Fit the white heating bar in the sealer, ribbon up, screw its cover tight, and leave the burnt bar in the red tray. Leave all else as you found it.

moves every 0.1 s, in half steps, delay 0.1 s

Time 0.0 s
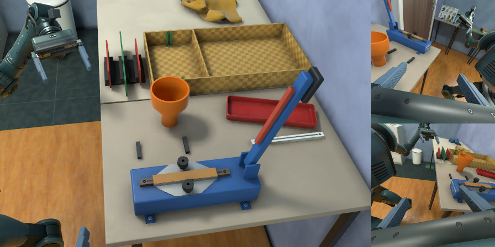C548 R447667326494538592590462522110e421709247 L427671446546532417413499451110e356713485

hold
R500496500 L500496500
R500488500e500488500 L500488500e500488500
R500476500e500476500 L500476500e500476500
R500466500e500466500 L500466500e500466500
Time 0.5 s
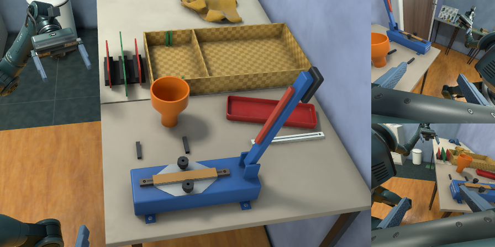C548 R447665326494538592590462522110e421708247 L427669446546532417413499451110e357712485

R500456500e502456498 L500456500e502458502
R500450500e502450496 L500450500e502452504
R500456500e500456498 L500456500e500456502
R500462500e500462502 L500460500e500460500
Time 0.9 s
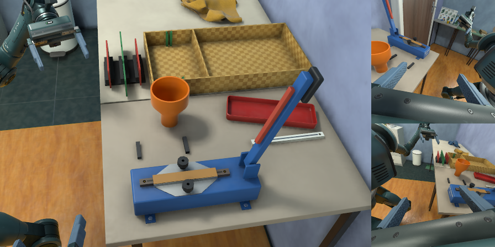C548 R447655326494538592590462522110e421698246 L427659446546532417413499451110e357702486

R500462500e500462502 L500462500e500462498
R500460500e500460500 L500460500e500460500
R500458500e500460500 L500460500e500460500
R500458500e500458500 L500458500e500460500
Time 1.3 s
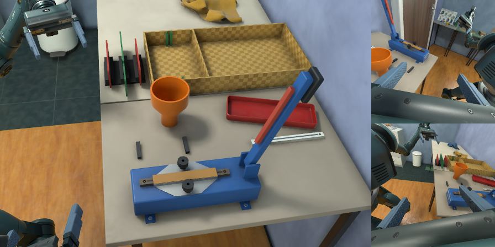C548 R447646326494538592590462522110e421689246 L427650446546532417413499451110e357693486

R500460500e500460500 L500458500e500460500
R500464500e500464502 L500464500e500462500
R500464500e500464502 L500464500e498464500
R500460500e500460500 L500460500e500462500
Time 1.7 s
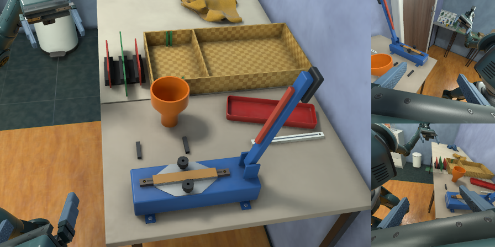C548 R447637326494538592590462522110e421680246 L427641446546532417413499451110e357684486

R500460500e500458500 L500460500e500460500
R500460500e500460500 L500462500e500460500
R500464500e500464502 L500464500e500462498
R500466500e498466502 L500466500e498464498
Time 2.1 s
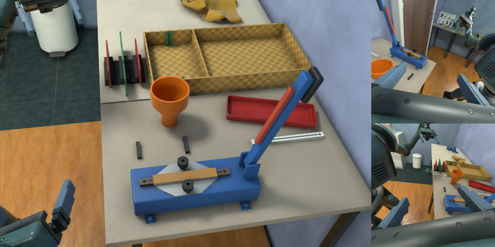C548 R447628326494538592590462522110e421671246 L427632446546532417413499451110e357676486

R500472500e496472504 L500472500e496470496
R500482500e498482504 L500482500e498480496
hold
hold
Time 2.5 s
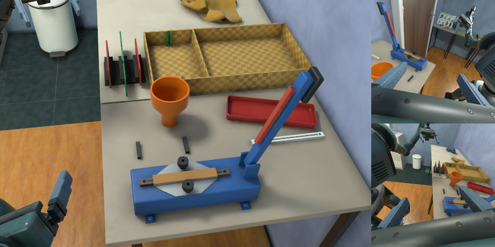C548 R447623326494538592590462522110e421665247 L427627446546532417413499451110e356669485

hold
hold
hold
L510508490502494504460
L521520479504486510460
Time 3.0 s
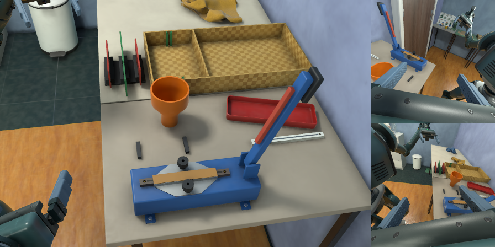C548 R447623326494538592590462522110e421665247 L427627446546532417413499451110e356669485

L529534471507478516460
L535542465511470520460
L539544463511464524466
L539542461511462526500
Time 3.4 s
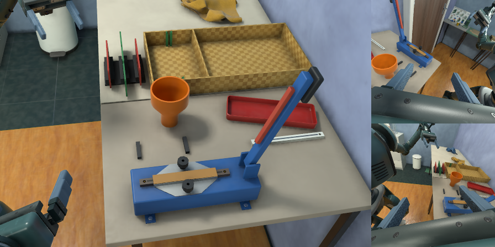C548 R447623326494538592590462522110e421665247 L433634440554542427422493438078e354667486

L539542463511464524500e515456519
L537544465511464524500e538466511
L535544465511462524500e562478502
L535544463511462524500
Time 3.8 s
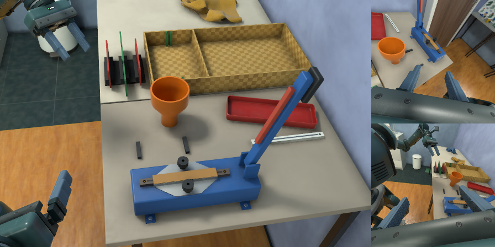C548 R447623326494538592590462522110e421665247 L442644431562559448444486418053e357658490

L535544463511464524500
L535542465511464524500
L533542465511464524500
L531542463511464526500
